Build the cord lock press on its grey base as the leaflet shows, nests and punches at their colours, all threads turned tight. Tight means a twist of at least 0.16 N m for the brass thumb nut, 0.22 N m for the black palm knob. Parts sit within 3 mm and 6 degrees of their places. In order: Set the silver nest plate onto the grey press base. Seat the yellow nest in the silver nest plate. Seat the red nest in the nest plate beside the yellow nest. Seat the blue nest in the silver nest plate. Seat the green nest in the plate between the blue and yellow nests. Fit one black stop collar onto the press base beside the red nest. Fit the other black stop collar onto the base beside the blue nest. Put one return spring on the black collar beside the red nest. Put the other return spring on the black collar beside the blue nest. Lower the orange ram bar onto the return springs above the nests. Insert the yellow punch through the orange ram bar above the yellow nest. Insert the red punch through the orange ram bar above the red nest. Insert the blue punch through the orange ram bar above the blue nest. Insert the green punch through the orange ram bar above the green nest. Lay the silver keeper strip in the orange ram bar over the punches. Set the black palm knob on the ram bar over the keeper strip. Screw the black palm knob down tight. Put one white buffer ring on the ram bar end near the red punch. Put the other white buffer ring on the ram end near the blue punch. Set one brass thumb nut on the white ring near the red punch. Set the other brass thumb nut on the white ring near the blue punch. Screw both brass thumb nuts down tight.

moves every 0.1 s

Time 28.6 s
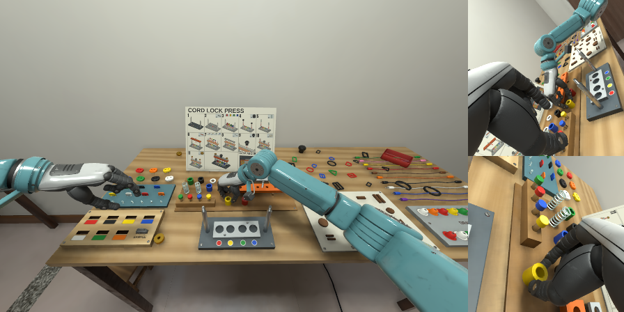C536 R494618344499600500413500549008t515531624i515565625m506543571e572579290 L435575309534593516416537461025t515481624i515425625m506457575e364546232 E500535

Rt501513496i502487496m500500497
R500498500t501513496m500500497
R500491500500502499500t501513496i502486496m500500497
R500483498500504500500t501514496m500500497
R500478492500510500500m500500497
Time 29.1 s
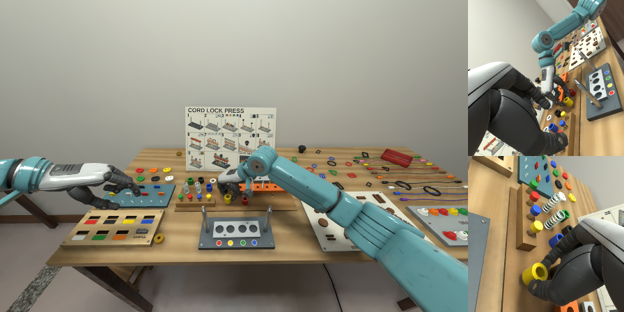C536 R494613344500600500415500553007t515531624i515565625m506544567e573577291 L435575309534593516416537461025t515481624i515425625m506457575e364546232 E500535

R501478484500516500500m500500497e511495500
R502485472500519500500
R503495460500519500500m500501498
R503504453499519500500
R503508453499519500500
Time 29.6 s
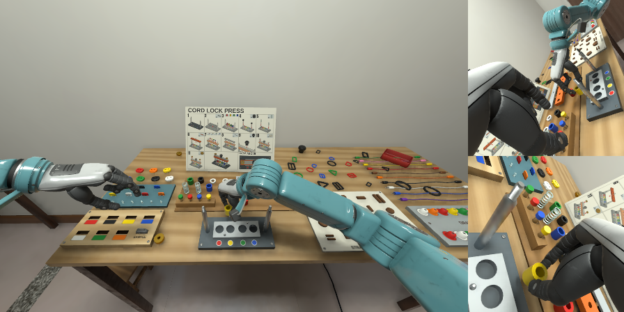C536 R496609325500600500438500578008t515531624i515565625m506544563e579580288 L435575309534593516416537461025t515481624i515425625m506457575e364546232 E500535

R502507462500515500500
R501505473500510500500
R501503486499505500500
R500502495499502500500
R500500500
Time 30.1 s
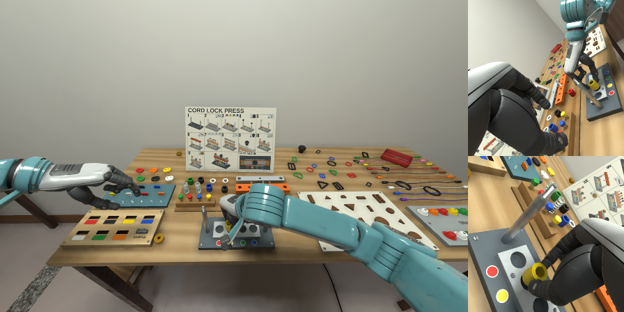C536 R496611315499600500449500586008t515531624i515565625m506545563e579586284 L435575309534593516416537461025t515481624i515425625m506457575e364546232 E500535

hold
hold
R502500501499500501500
R503501501498500501500
R503502500
R501502500499500500500
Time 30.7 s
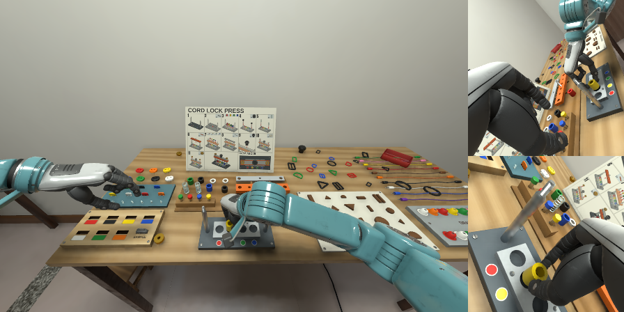C536 R497611316498600498449501586008t515531624i515565625m506545563e580586284 L435575309534593516416537461025t515481624i515425625m506457575e364546232 E500535

R500503500
R500505500
R500506500
R500505500
R500505500
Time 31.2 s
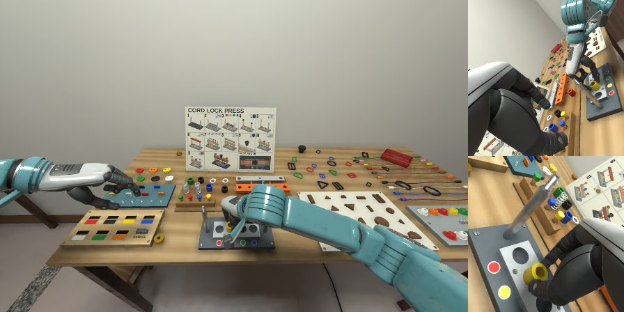C536 R497613316498600497449501586008t515532624i515565625m506545563e580587283 L435575309534593516416537461025t515481624i515425625m506457575e364546232 E500535

R500505500
R500505500t500514496
R500504500
R500503500
hold
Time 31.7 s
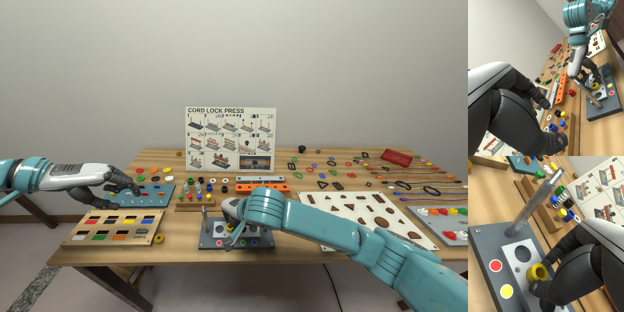C536 R497615316498600498449501586008t514531624i515564625m506545563e580588282 L435575309534593516416537461025t515481624i515425625m506457575e364546232 E500535

hold
Rt500507498i501493498
R500503500t500501500i500501500
Rt500499500
R500502501t500499500i500502500
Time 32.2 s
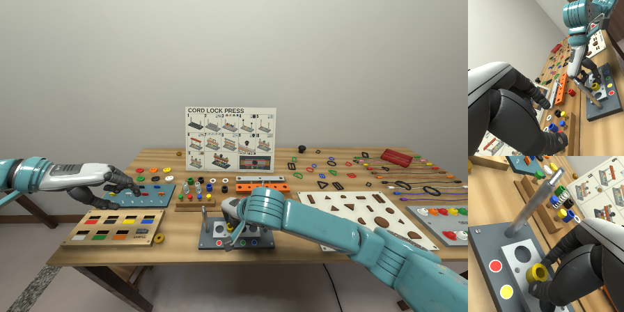C536 R497615316498600498449501586010t514530624i515566625m506545563e580588283 L435575309534593516416537461025t515481624i515425625m506457575e364546232 E500535

Rt500498500i500502500
R500499500t500497500i500503500
R501491500t500490500i500509501m500499504
R500483503t501490500i500509501m500500506
R499482513500502500500t501494500i500505500m500500506
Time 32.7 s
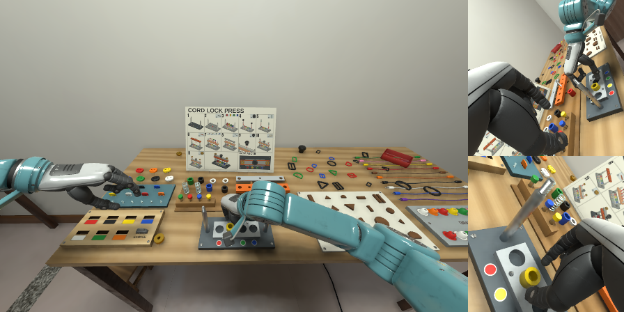C536 R497611317498600498449501586024t515520624i515574625m506544568e579586284 L435575309534593516416537461025t515481624i515425625m506457575e364546232 E500535

R498487525501505500500m500500506
R501497538501507500500i500499500m500499505e493489509
R508506546501508500500
R520510546501508500500m500500502
R528511540501507499500
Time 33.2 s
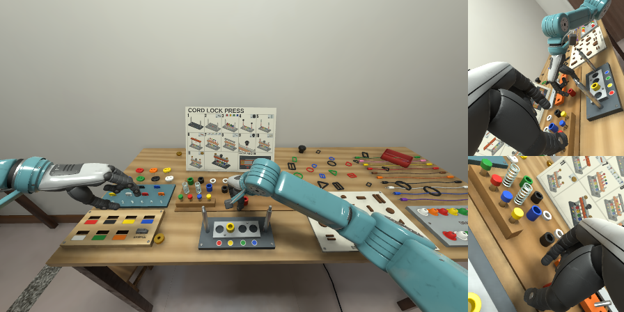C536 R502611338499600499461501592024t515520624i515574625m506543574e577582287 L435575309534593516416537461025t515481624i515425625m506457575e364546232 E500535

R528508529501505499500
R521505518501503500500
R511503509
R504502503
hold
hold
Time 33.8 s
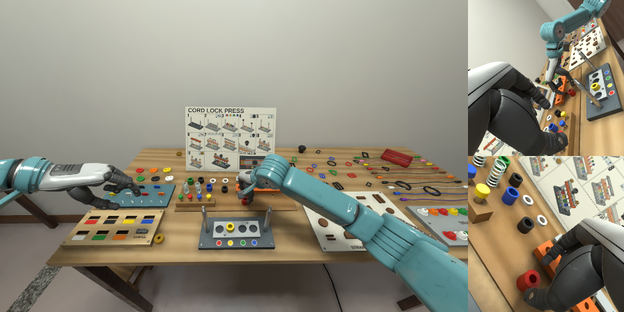C536 R510614345499600499464500593024t515520624i515574625m506543574e581581286 L435575309534593516416537461025t515481624i515425625m506457575e364546232 E500535

R500504499501501499500t500502500i500497500
R500508499t500505500i500495500
R499509499i500495500
R500508500t500504500i500495500
R500505500t500504500i500495500
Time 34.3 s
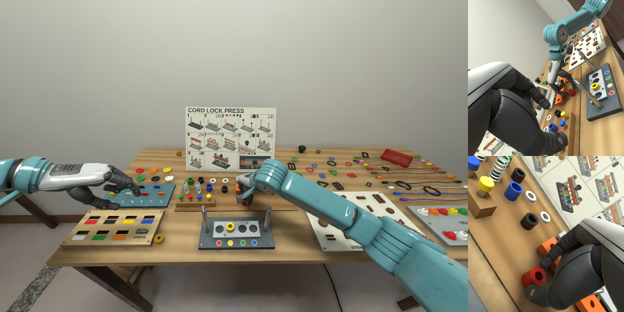C536 R510617344500600500465500594017t515524624i515569625m506543574e581583285 L435575309534593516416537461025t515481624i515425625m506457575e364546232 E500535

Ri500495500
Rt500504500i500495500
Rt500504500i500495500
Rt499500500i500498500
Rt500505499i501493498m500500499
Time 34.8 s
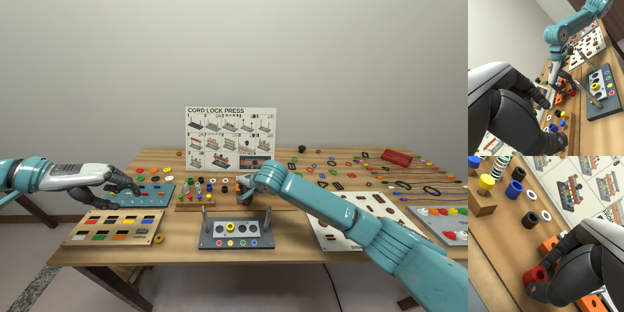C536 R510617345500600500465500594011t515527625i515564626m506543574e581583285 L435575309534593516416537461025t515481624i515425625m506457575e364546232 E500535

Rt501511497i502488496m500500497
Rt502516495i503485494
Ri502486495m500500497
Rt502517495i502485495m500500497
R500499500t502516496m500500497
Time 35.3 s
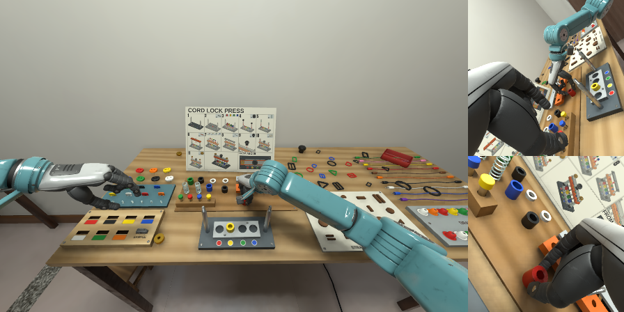C536 R510617344500600500465500594009t515529624i516562625m507544570e581583285 L435575309534593516416537461025t515481624i515425625m506457575e364546232 E500535

R499492500m500500497
R495484500
R480481498m500500497
R465483495e473491513
R454488490m500500497e465493512
